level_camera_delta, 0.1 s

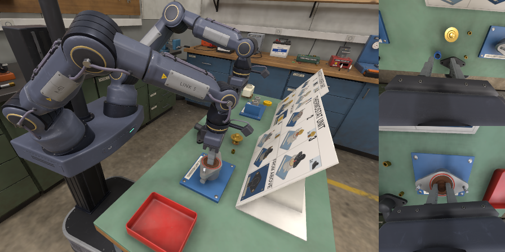R 98 411 447, 0 100 0, -36 0 -93, 19. L 213 321 700, 0 100 0, -49 0 -87, 40. Camera 493, 3 54 84, 100 -6 0

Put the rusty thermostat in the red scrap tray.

R500490500500500500481 L504511493500500500500
